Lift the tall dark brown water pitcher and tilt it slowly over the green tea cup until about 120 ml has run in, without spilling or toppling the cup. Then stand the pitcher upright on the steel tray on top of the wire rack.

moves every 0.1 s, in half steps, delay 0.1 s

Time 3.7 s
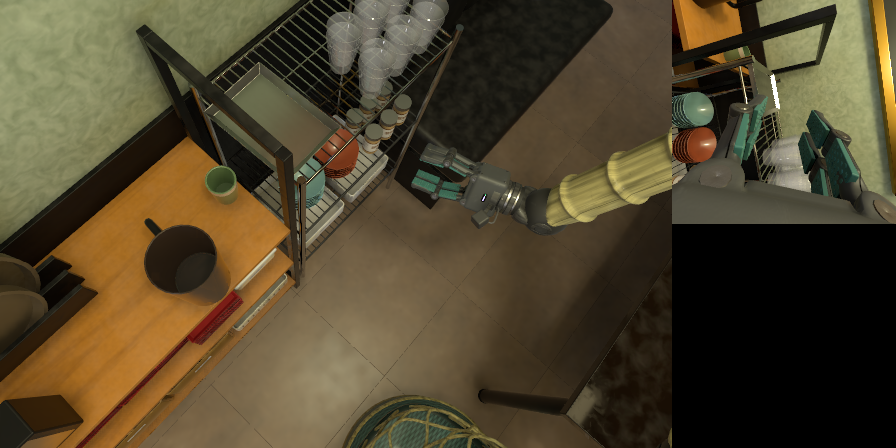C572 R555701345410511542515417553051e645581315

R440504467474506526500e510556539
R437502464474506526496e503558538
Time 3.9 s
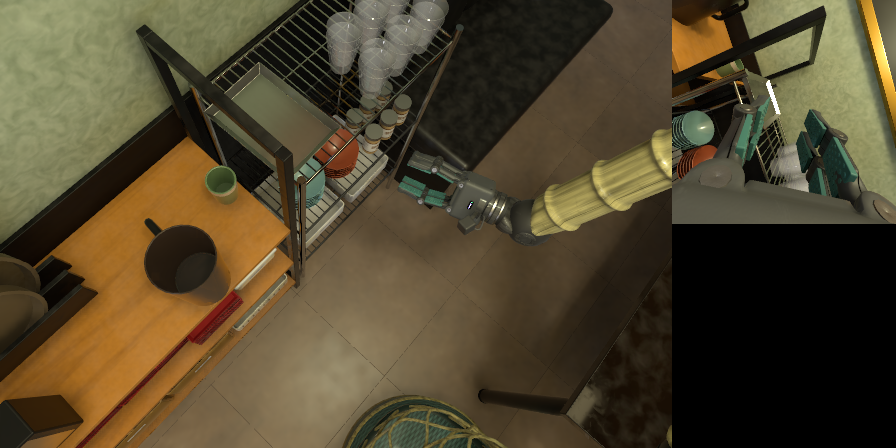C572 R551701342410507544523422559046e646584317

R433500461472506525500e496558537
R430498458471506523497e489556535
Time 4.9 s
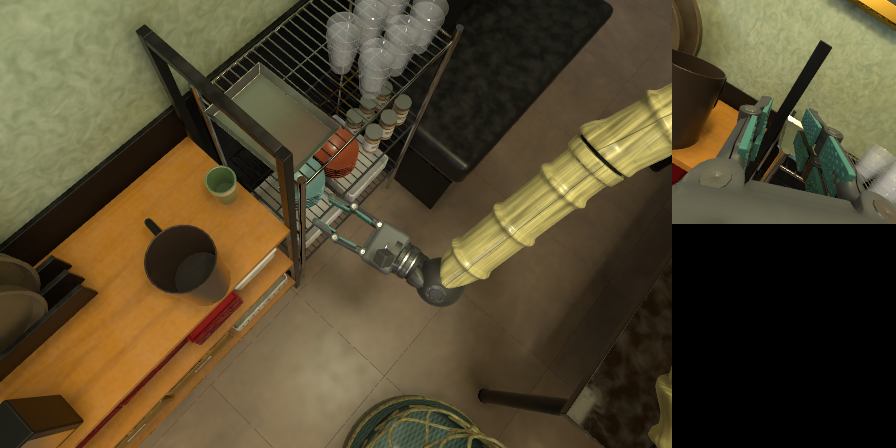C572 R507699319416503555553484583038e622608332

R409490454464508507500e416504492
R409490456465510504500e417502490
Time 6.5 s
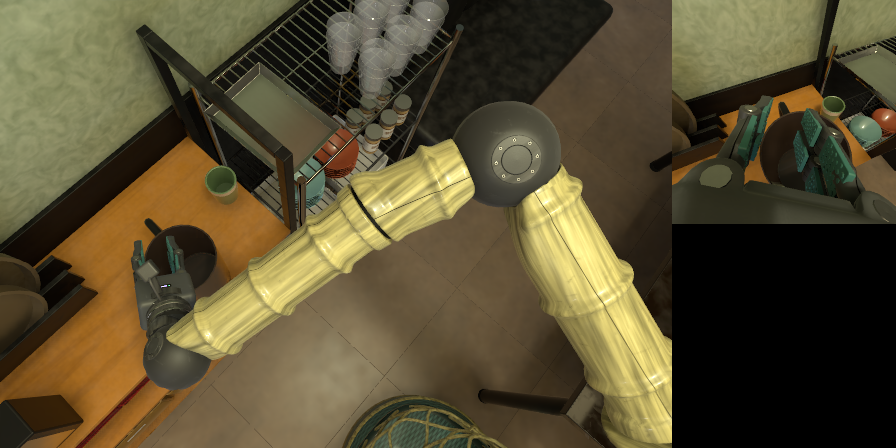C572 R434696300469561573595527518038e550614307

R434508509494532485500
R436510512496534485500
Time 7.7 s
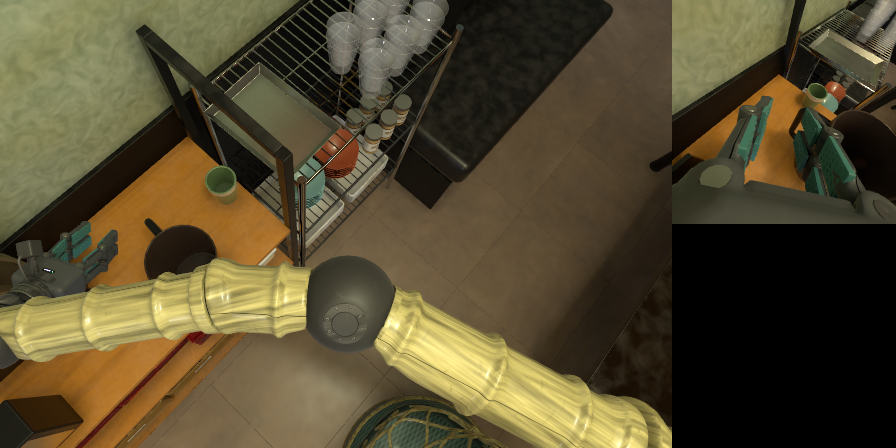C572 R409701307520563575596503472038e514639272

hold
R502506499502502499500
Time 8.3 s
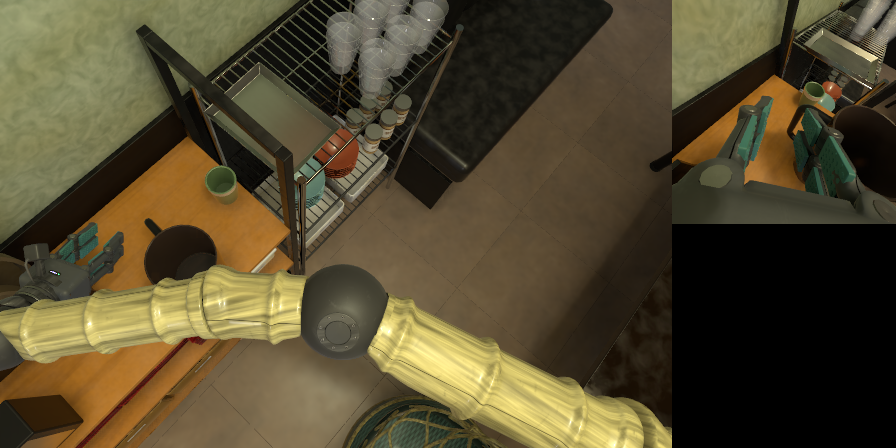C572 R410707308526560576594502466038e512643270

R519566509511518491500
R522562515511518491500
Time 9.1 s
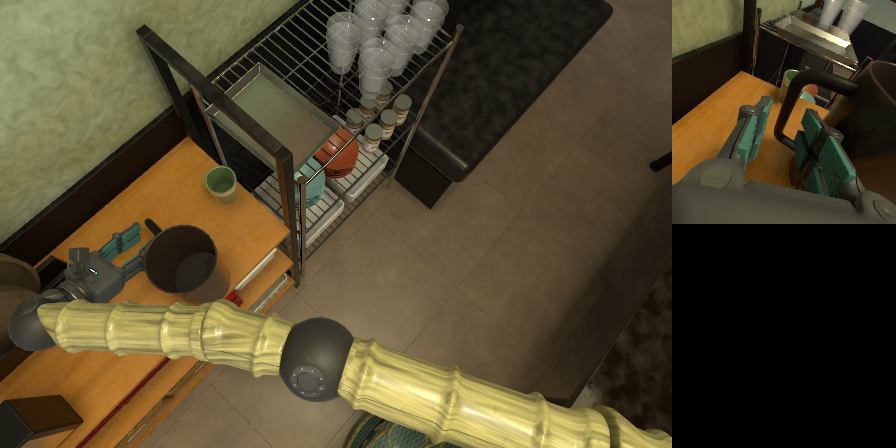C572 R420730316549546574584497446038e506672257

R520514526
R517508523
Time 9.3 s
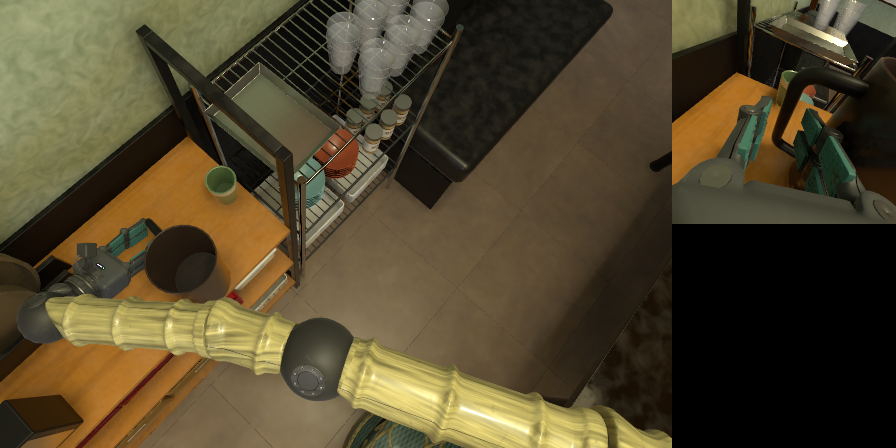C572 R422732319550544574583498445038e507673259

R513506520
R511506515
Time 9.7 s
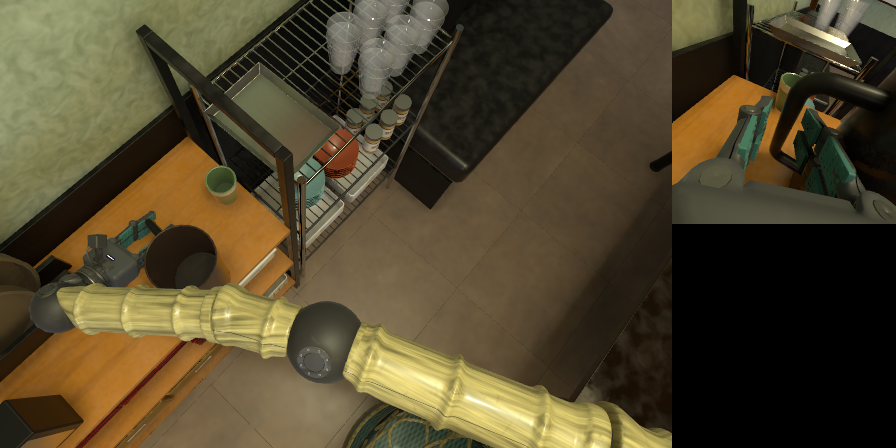C572 R424733323550544574583498445038e509672263

hold
R500500500
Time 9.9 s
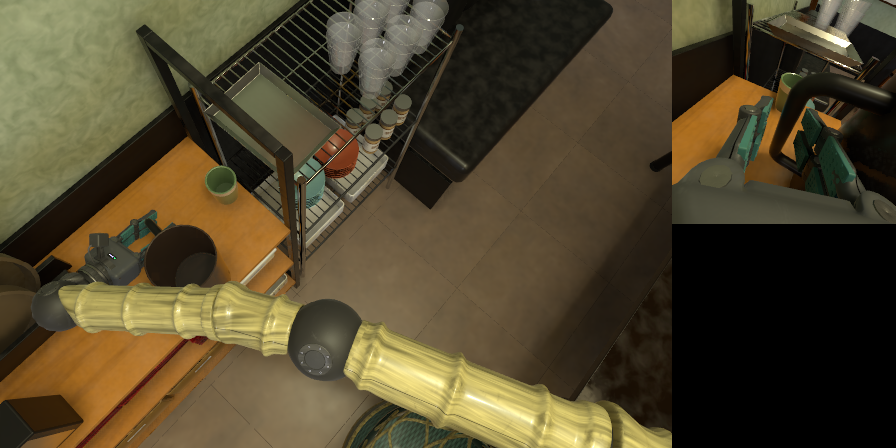C572 R425733323550544574583498445038e509672264

R500500500499500498462
hold
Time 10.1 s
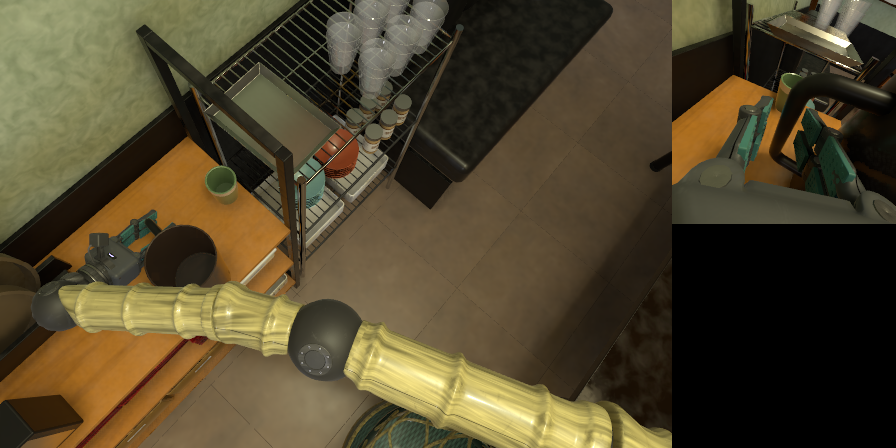C572 R424733323550544574583497445034e509672263

R499500498
hold
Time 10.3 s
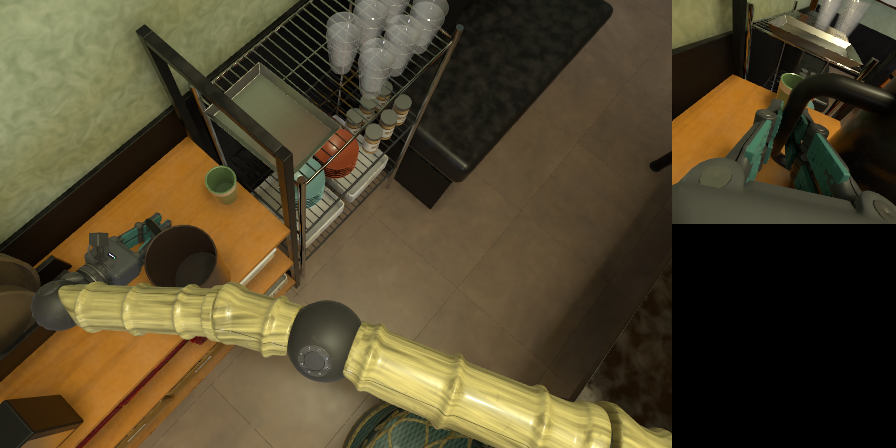C572 R424734323551544574583497445015e509673263

hold
hold
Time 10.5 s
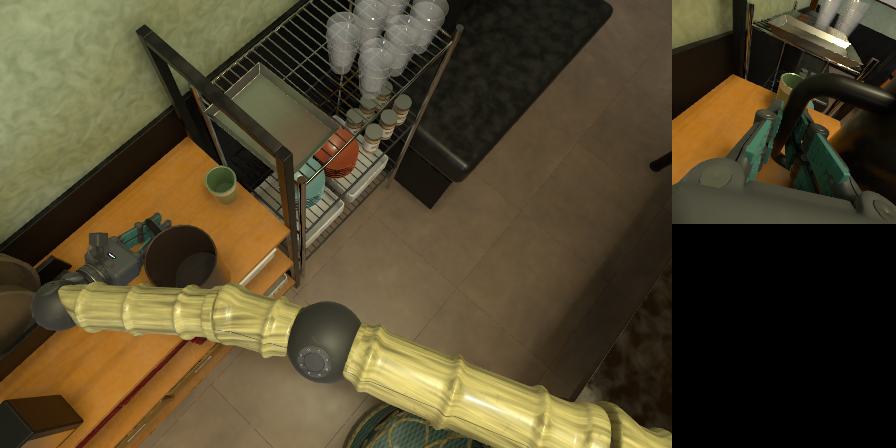C572 R424734323551544574583497445015e509673263

hold
R500496500
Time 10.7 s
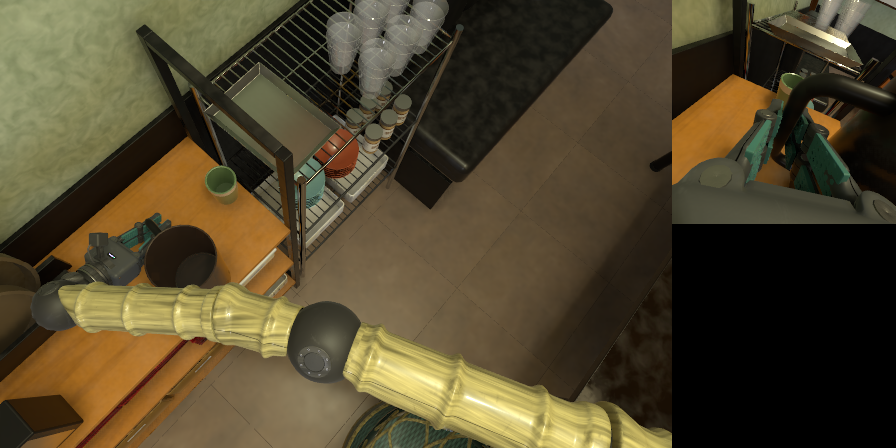C572 R424734323551544574583497445015e509673263

R500492500
R500482500
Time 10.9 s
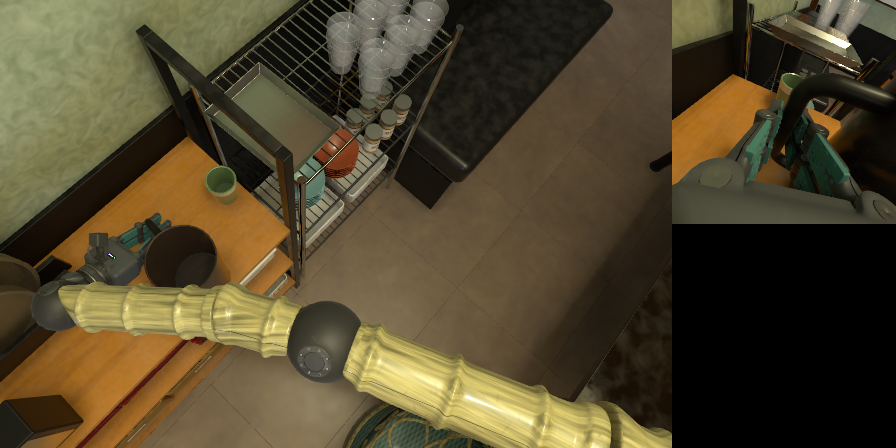C572 R424733323551544574584497445015e509672263

R502472499
R502466499
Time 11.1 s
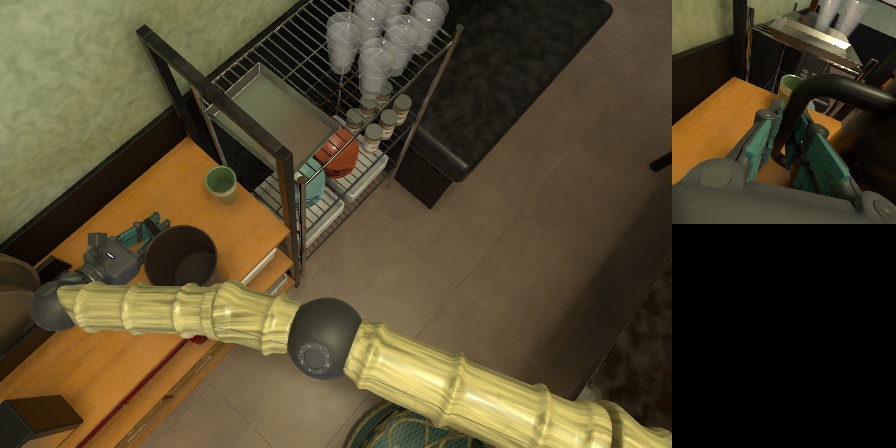C572 R424732323550544575584499445015e509671264

R502462499
R501468497
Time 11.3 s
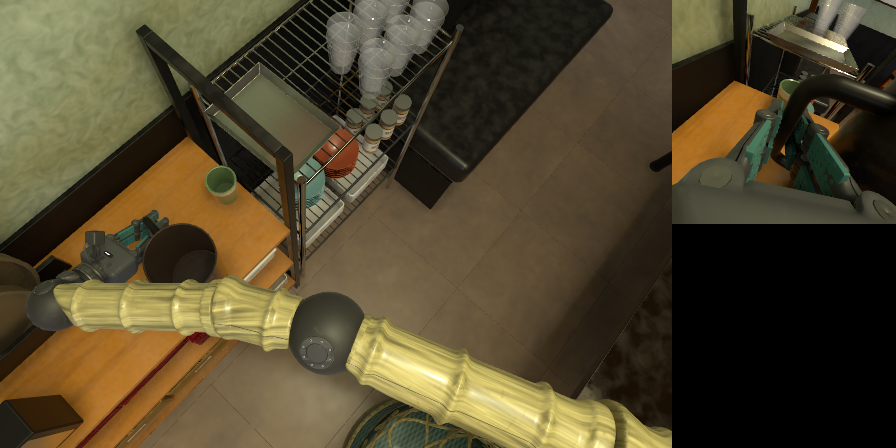C572 R424727323550544575583499445015e510667266

R501478497
R501488497
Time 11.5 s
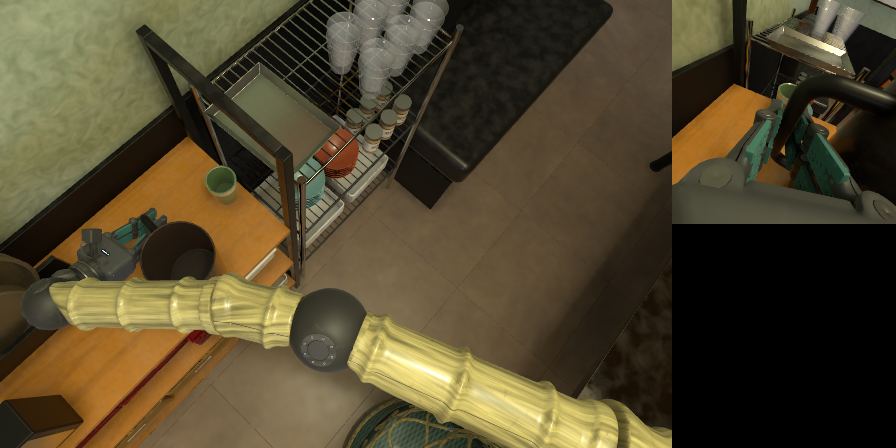C572 R424726323550544575583499445015e510666266

R501492497496500495500
hold
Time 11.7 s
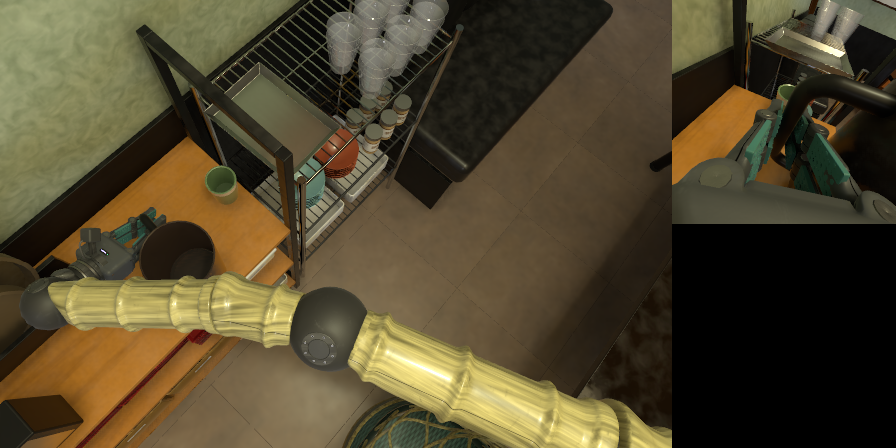C572 R424725323550544574583498445015e510665267

R501496497
hold
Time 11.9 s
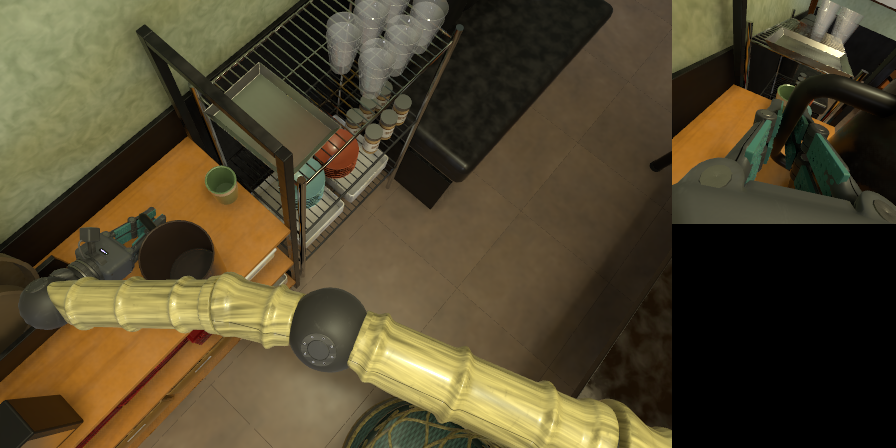C572 R424725323550544574583498445015e510665266

R502496499496500495500
hold
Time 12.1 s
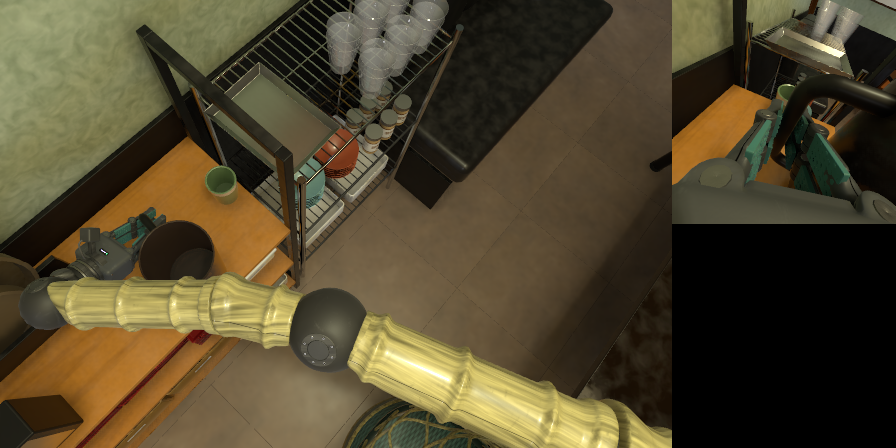C572 R424725323550544574583498445015e510665266

R499496498496496495500
R496496500496492495500
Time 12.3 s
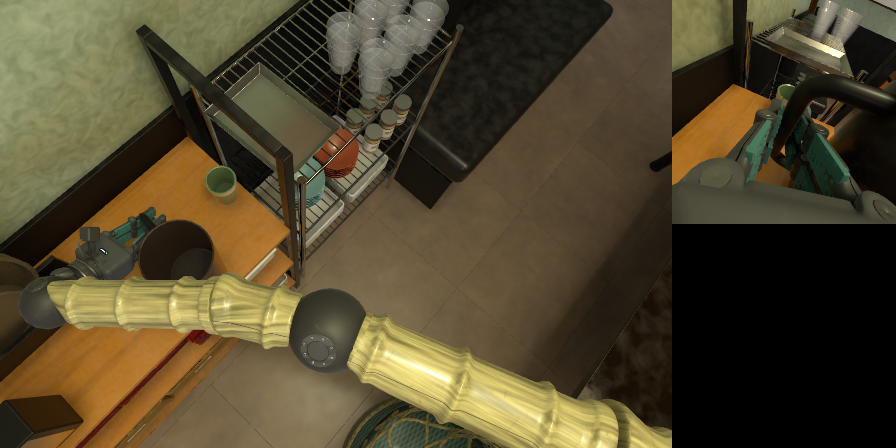C572 R424725323550544575584497446015e510665267

R491494504496488495500
R485494504496482495500
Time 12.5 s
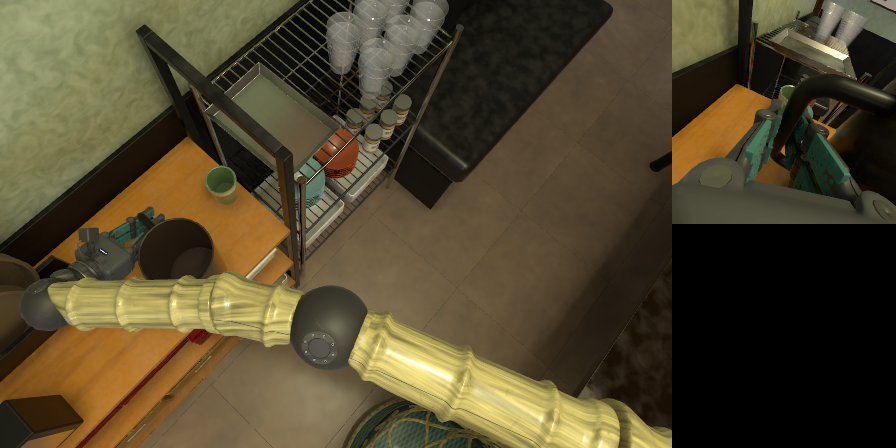C572 R423725324547544577586496450015e510663268

R481492506495474493500
R479490507493470494500
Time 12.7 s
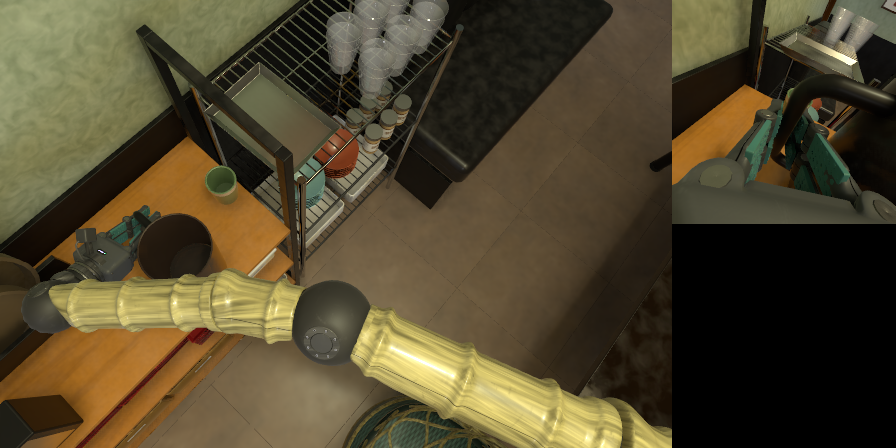C572 R421725324542544580589496456015e511662269

R478488509494468496500
R477488508497466497500
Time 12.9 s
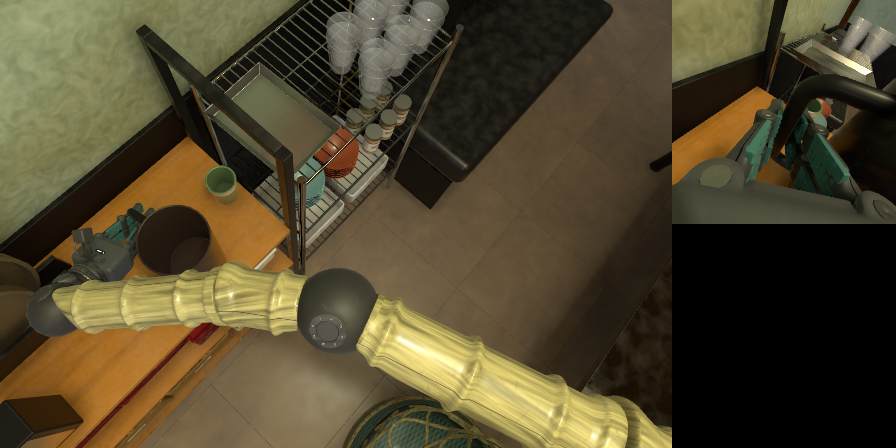C572 R418724326529545585595495470015e513656274

R479484507497464497500
R481480506496466495500
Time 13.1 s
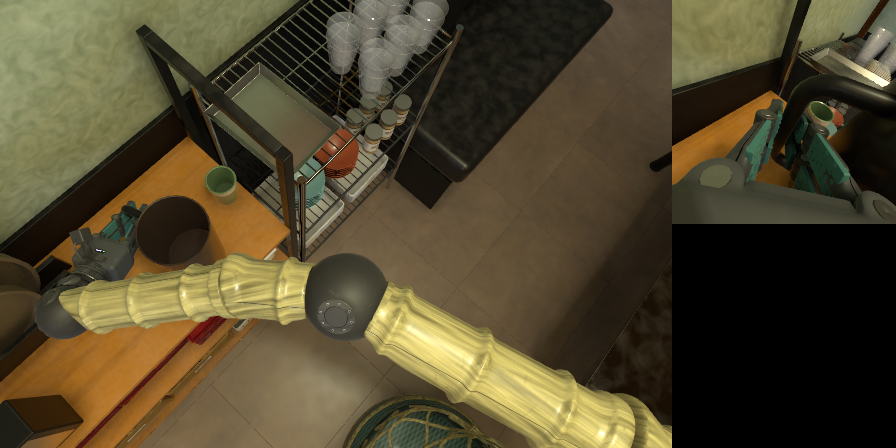C572 R415723326517545588598496483015e516650279

R483474507498468496500
R482472508500468500500
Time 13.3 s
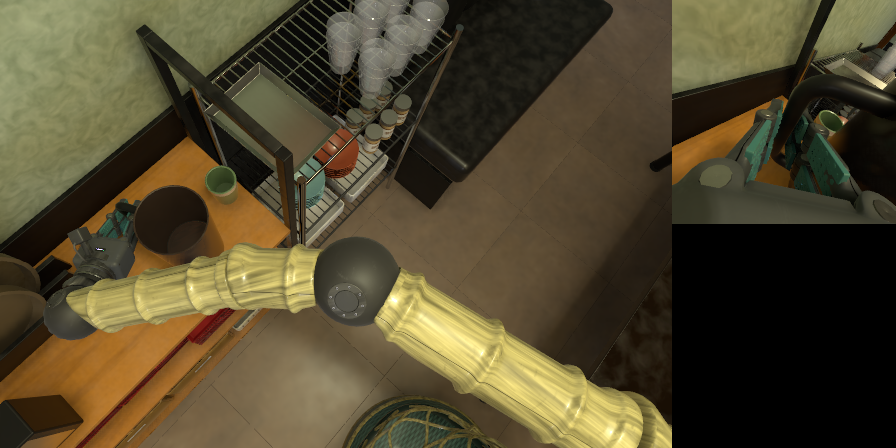C572 R414721327509545589600496492015e518648280

R481470506501470506500
R483470505500472511500
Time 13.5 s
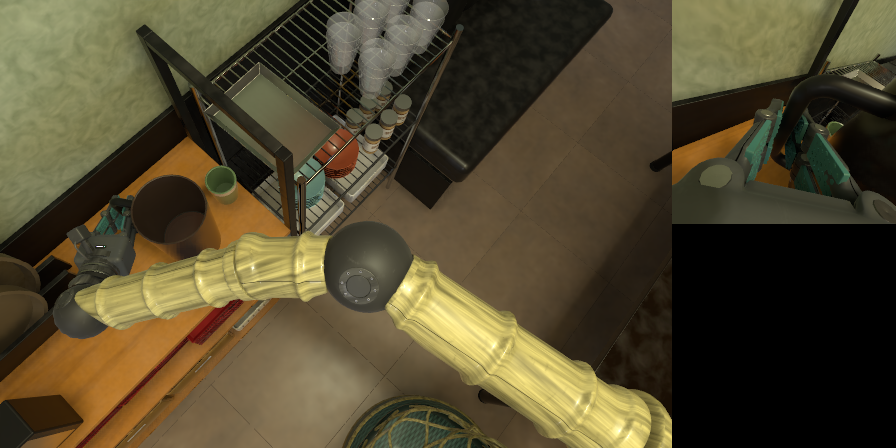C572 R411719328496544590600499505015e521642284

R486470504501474513500
R487474501501474517500e527462528
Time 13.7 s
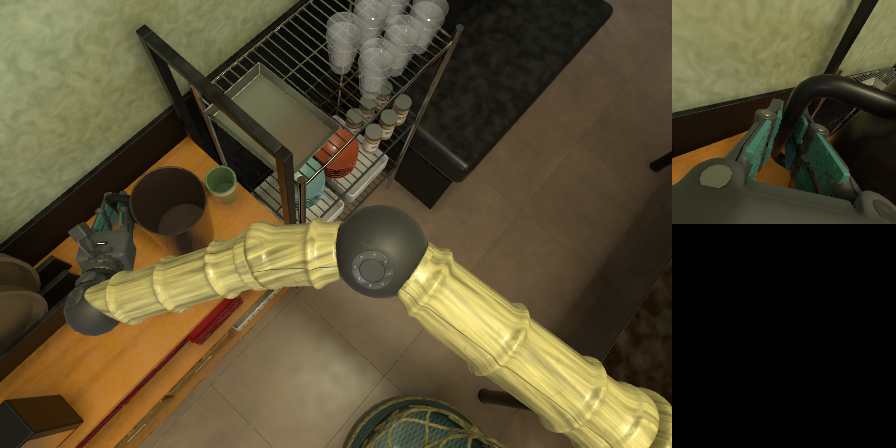C572 R409715329481542589598507517015e526636290

R489478500502476519500e526468526
R491480499501476517500e530474529
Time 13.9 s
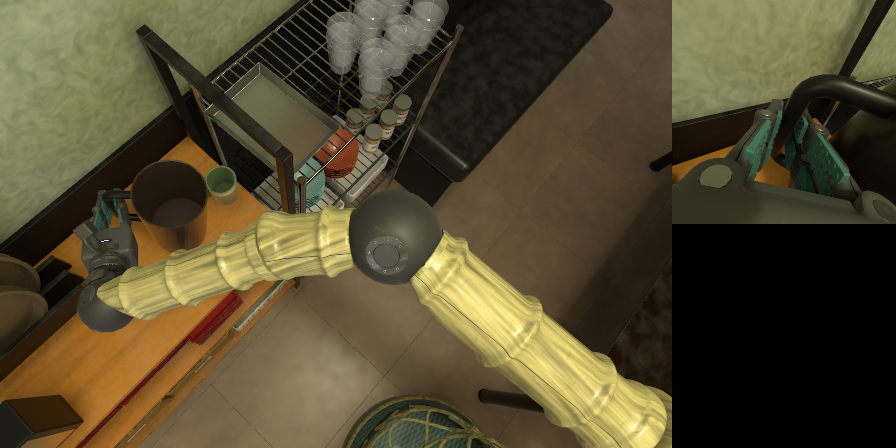C572 R408713329469539587595516527015e529632293

R494482501499474518500e534476533
R498484501497474519500
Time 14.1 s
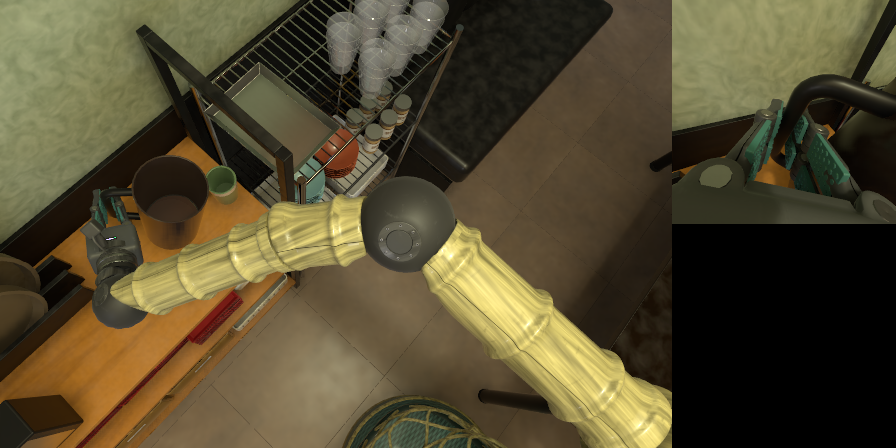C572 R407712329461537584592522533015e531631295

R501484502498474516500
R500484504498474516500
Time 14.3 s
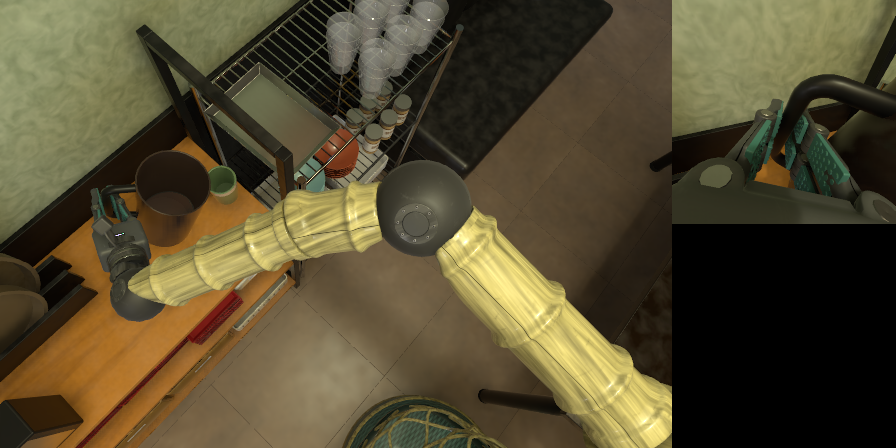C572 R406711329449534579586530542015e536629299

R502486506496474517500
R505488507495474518500
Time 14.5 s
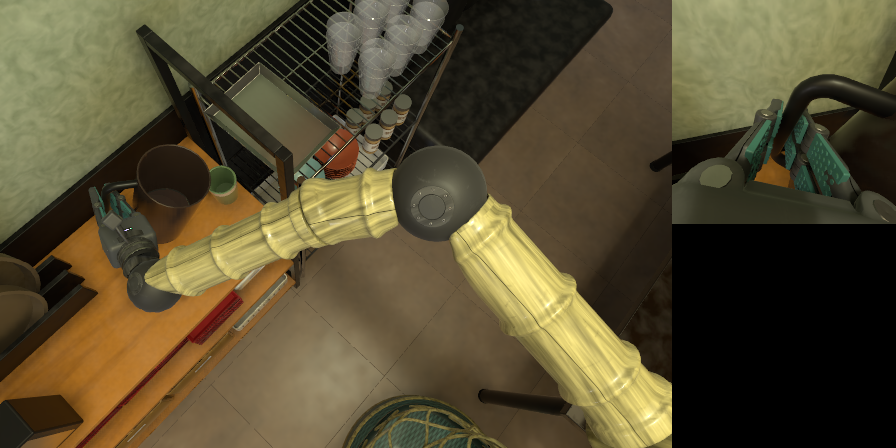C572 R406709330439531573578537550015e541628304

R508488508495476518500e547508543
R508488508495478518500e547518543
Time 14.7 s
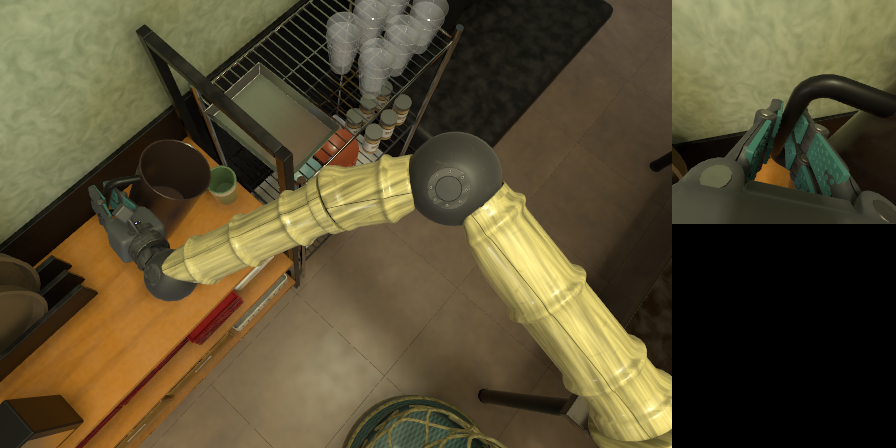C572 R407709330428527564568546557015e549630312

R509486507493482518500e551536548
R514486507491488519500e555558552
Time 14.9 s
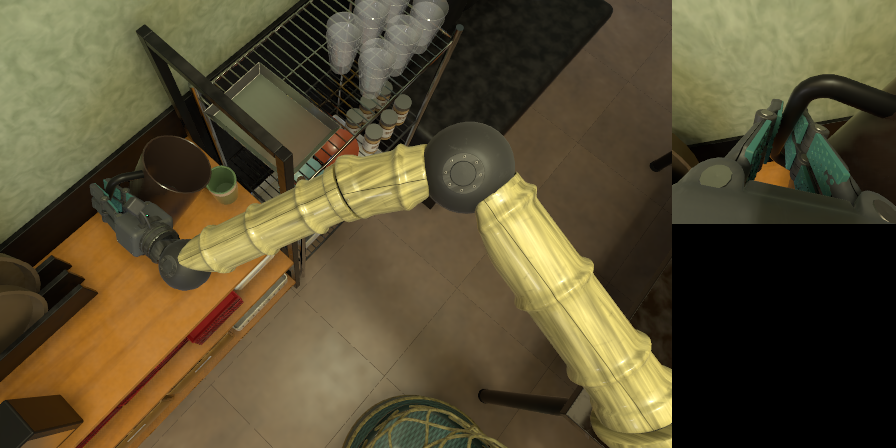C572 R408708331422523558560554560015e555634317

R516486511491494519500e551568548
R516486511492498521500e548572540
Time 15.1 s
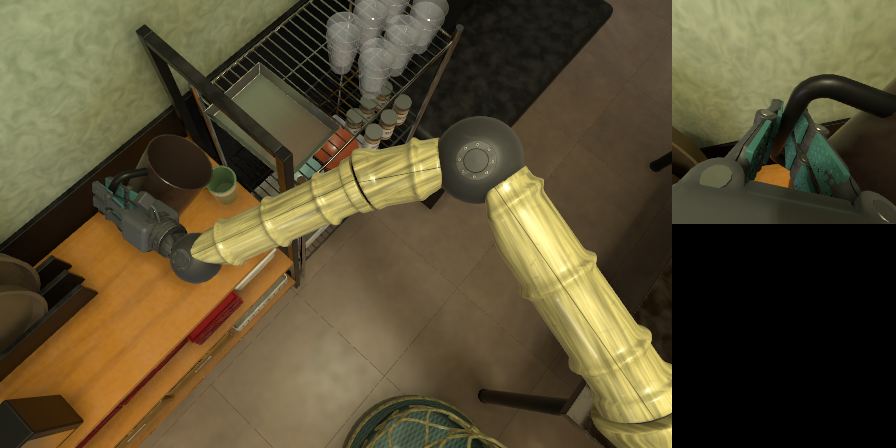C572 R409707332419520555555559559015e558638320

R517490508492500521500e543578534
R517492508490500522500e543578529
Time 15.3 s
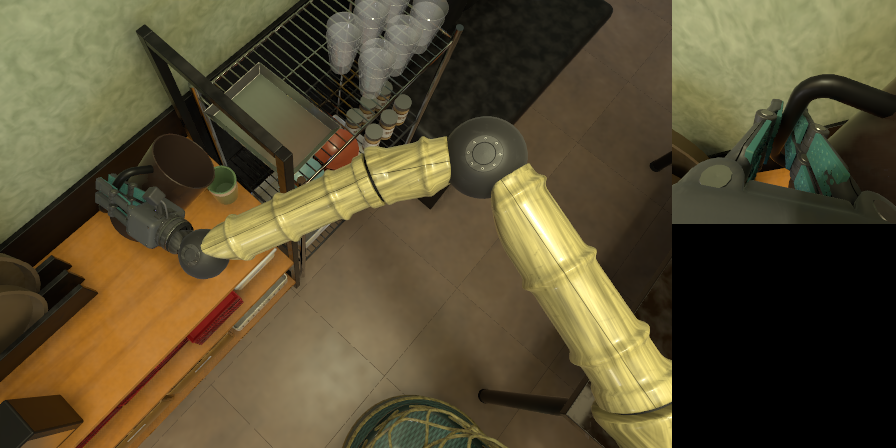C572 R411706333417514554548567556015e566650327

R517492508491500519500e539576525
R517494508492500517500
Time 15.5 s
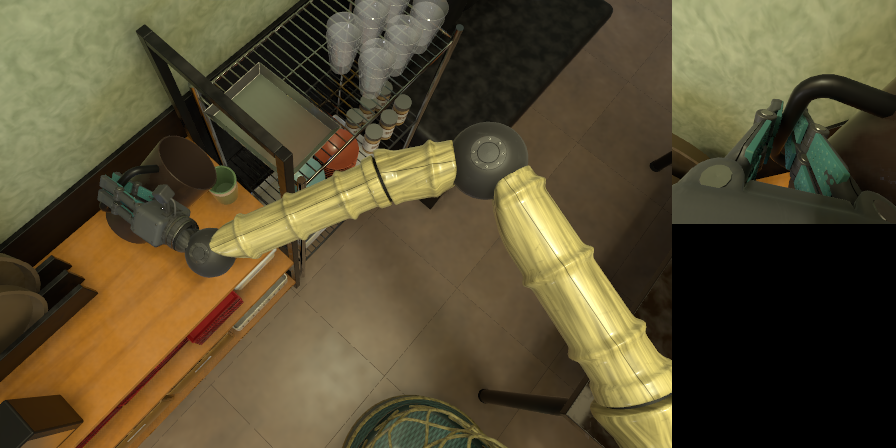C572 R412705334416510553543573553015e570658329

R516496506494500516500e527566512
R514494507494500516500e528568510
